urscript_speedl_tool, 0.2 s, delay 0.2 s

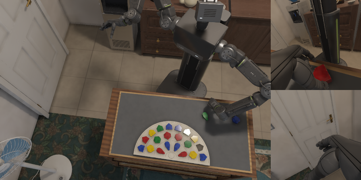R -235 1102 889, -59 53 -61, -69 6 72, 81, tips 13 -10 103, 18 89 104, 3 90 105, -11 90 102, -24 88 86. L 494 1519 566, 34 91 25, 58 0 -81, 37, tips 12 -5 105, 13 -73 105, 6 -36 62, -8 -34 55, -18 -33 50. Base. Camera 1570, -4 91 41, 100 5 0

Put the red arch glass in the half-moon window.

speedl(in_tool([0.000, 0.000, 0.000, 0.00, 0.00, 0.00]), a=5) # right
rq_move(0) # right
set_thumb([0.000, 0.000, 0.000]) # right
set_index([0.000, 0.000, 0.000]) # right
set_middle([0.000, 0.000, 0.000]) # right
set_ring([0.000, 0.000, 0.000]) # right
set_little([0.000, 0.000, 0.000]) # right
speedl(in_tool([-0.010, 0.001, 0.022, 0.00, 0.00, 0.00]), a=5) # left
rq_move(170) # left
set_thumb([0.000, -0.016, 0.000]) # left
set_index([0.000, 0.022, 0.000]) # left
set_middle([0.000, 0.000, 0.000]) # left
set_ring([0.000, 0.000, 0.000]) # left
set_little([0.000, 0.000, 0.000]) # left
set_base([0.000, 0.000, 0.00])
